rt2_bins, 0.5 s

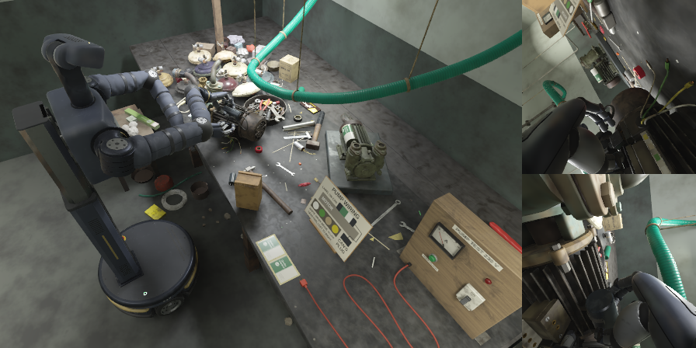R 646 93 939, 40 -52 -76, 86 50 11, 39, tips 14 17 125, 24 72 126, 6 70 125, -10 44 56, -22 42 51. L 607 50 896, 93 37 -9, -37 93 0, 40, tips 15 -19 125, 24 -74 126, 6 -74 125, -10 -40 66, -22 -39 59. Base. Camera 34 -1117 1932, 37 57 -73, 83 -55 0

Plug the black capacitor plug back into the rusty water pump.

0 128 128 128 128 128 128 192 128 127 129 128 128 128 128 128 128 128 128 128 128 128 128 128 129 128 128 128 128 186 128 122 128 128 134 128 128 133 128 128 128 128 128 128 128 128 128 128
